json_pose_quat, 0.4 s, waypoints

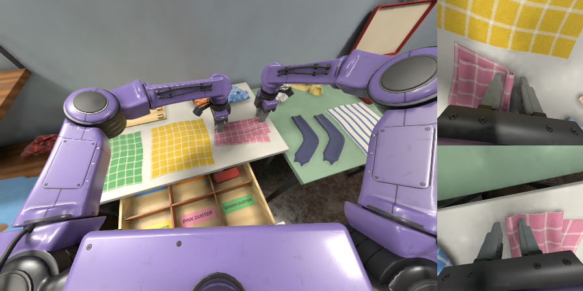R 594 -216 135, 1 0 -100, -97 -26 0, 29. L 541 -15 135, 0 0 -100, 97 26 0, 29. Base. Camera 119 -2 650, 53 -2 -85, -3 -100 0
{"right": {"position": [0.594, -0.216, 0.135], "rotation": [0.001, -0.792, 0.610, -0.003], "gripper": 0.029}, "left": {"position": [0.541, -0.015, 0.135], "rotation": [0.000, 0.608, 0.794, 0.002], "gripper": 0.029}, "base": [0.000, 0.000, 0.000]}

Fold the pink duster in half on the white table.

{"right": {"position": [0.606, -0.213, 0.135], "gripper": 0.044}, "left": {"position": [0.553, -0.011, 0.135], "rotation": [0.001, 0.608, 0.794, 0.002], "gripper": 0.044}}
